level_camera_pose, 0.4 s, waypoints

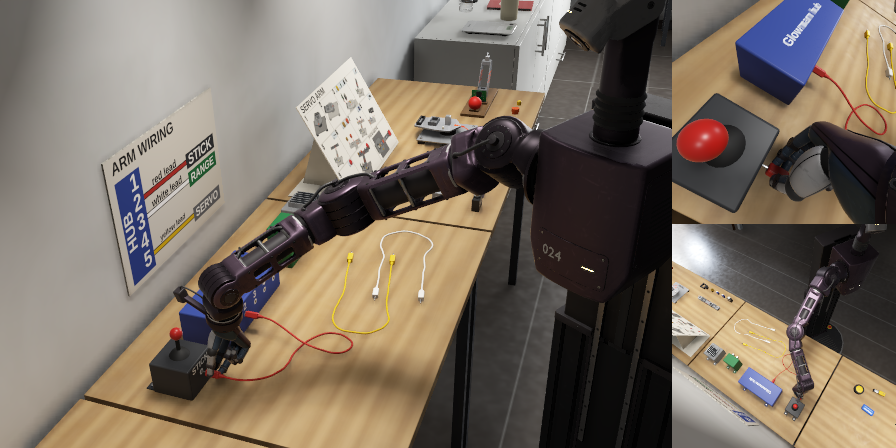R -262 958 1129, -35 85 -39, 38 51 77, 7, tips 12 28 104, 19 47 105, 6 48 104, -9 36 48, -19 35 43. Base. Camera 1003, -2 50 87, 100 4 0
R434739532465585461538551577007t500500500i500500500m500500500r500500500l500500500 B500500500

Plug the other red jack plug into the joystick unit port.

R432739533464585461538551577000t507537478i495477487m498482490r500500499l500500499
